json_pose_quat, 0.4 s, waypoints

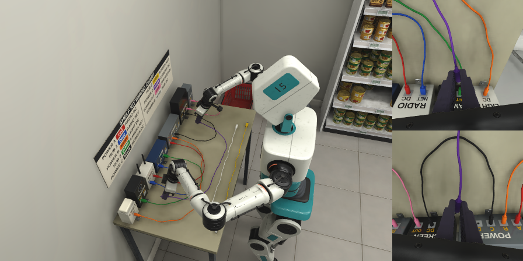R 568 -258 103, 34 -9 -93, 25 97 0, 11. L 567 289 103, 34 8 -94, -24 97 0, 11. Base. Camera 82 1013 1431, 26 -64 -72, -95 -31 -6
{"right": {"position": [0.568, -0.258, 0.103], "rotation": [0.180, 0.125, 0.975, -0.024], "gripper": 0.011}, "left": {"position": [0.567, 0.289, 0.103], "rotation": [0.179, -0.117, 0.977, 0.022], "gripper": 0.011}, "base": [0.000, 0.000, 0.000]}

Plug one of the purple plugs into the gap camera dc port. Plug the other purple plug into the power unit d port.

{"right": {"position": [0.623, -0.215, 0.080], "rotation": [0.184, 0.007, 0.983, 0.001], "gripper": 0.000}, "left": {"position": [0.622, 0.270, 0.079], "rotation": [0.182, -0.011, 0.983, 0.002], "gripper": 0.000}}
